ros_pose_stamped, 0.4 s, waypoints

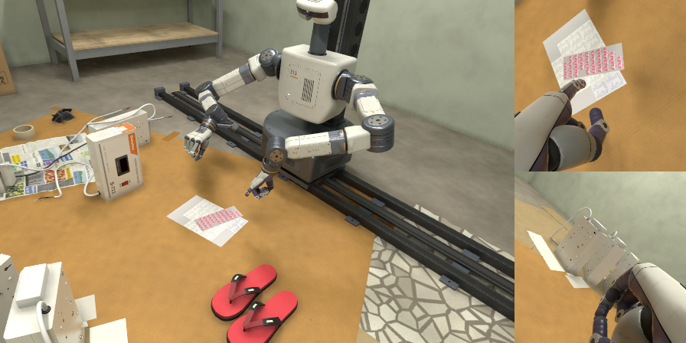R 621 -113 259, 47 15 -87, 83 25 50, 0, tips 17 39 106, 20 50 108, 7 45 63, -10 42 56, -22 41 51. L 527 190 194, -11 41 -90, -24 87 43, 0, tips 33 -78 95, 26 -143 97, 5 -40 64, -10 -38 59, -22 -38 55. Base. Camera 1329 776 962, -65 -53 -55, -67 74 7
right_pose: {position: {x: 0.6211, y: -0.1130, z: 0.2586}, orientation: {x: 0.575, y: 0.777, z: 0.207, w: 0.152}}
right_gripper: {position: 0.0000}
right_thumb: {thumb_x: 0.0172, thumb_y: 0.0386, thumb_z: 0.1062}
right_index: {index_x: 0.0196, index_y: 0.0497, index_z: 0.1079}
right_middle: {middle_x: 0.0067, middle_y: 0.0454, middle_z: 0.0625}
right_ring: {ring_x: -0.0100, ring_y: 0.0421, ring_z: 0.0562}
right_little: {little_x: -0.0217, little_y: 0.0415, little_z: 0.0513}
left_pose: {position: {x: 0.5272, y: 0.1902, z: 0.1943}, orientation: {x: 0.130, y: -0.967, z: -0.217, w: 0.026}}
left_gripper: {position: 0.0000}
left_thumb: {thumb_x: 0.0328, thumb_y: -0.0777, thumb_z: 0.0949}
left_index: {index_x: 0.0264, index_y: -0.1434, index_z: 0.0969}
left_middle: {middle_x: 0.0051, middle_y: -0.0401, middle_z: 0.0644}
left_ring: {ring_x: -0.0100, ring_y: -0.0380, ring_z: 0.0587}
left_little: {little_x: -0.0222, little_y: -0.0375, little_z: 0.0547}
base: {forward: 0.0000, left: 0.0000, turn_left: 0.000}

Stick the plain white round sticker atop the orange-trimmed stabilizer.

right_pose: {position: {x: 0.6443, y: -0.2362, z: 0.3474}, orientation: {x: 0.622, y: 0.735, z: 0.206, w: 0.173}}
right_thumb: {thumb_x: 0.0191, thumb_y: 0.0467, thumb_z: 0.1018}
right_index: {index_x: 0.0209, index_y: 0.0424, index_z: 0.1031}
right_middle: {middle_x: 0.0067, middle_y: 0.0445, middle_z: 0.0631}
right_ring: {ring_x: -0.0104, ring_y: 0.0417, ring_z: 0.0566}
right_little: {little_x: -0.0210, little_y: 0.0406, little_z: 0.0520}
left_pose: {position: {x: 0.5275, y: 0.1900, z: 0.1939}, orientation: {x: 0.130, y: -0.967, z: -0.218, w: 0.027}}
left_gripper: {position: 0.0002}
left_thumb: {thumb_x: 0.0327, thumb_y: -0.0781, thumb_z: 0.0941}
left_middle: {middle_x: 0.0052, middle_y: -0.0393, middle_z: 0.0646}
left_ring: {ring_x: -0.0101, ring_y: -0.0380, ring_z: 0.0585}
left_little: {little_x: -0.0220, little_y: -0.0375, little_z: 0.0547}
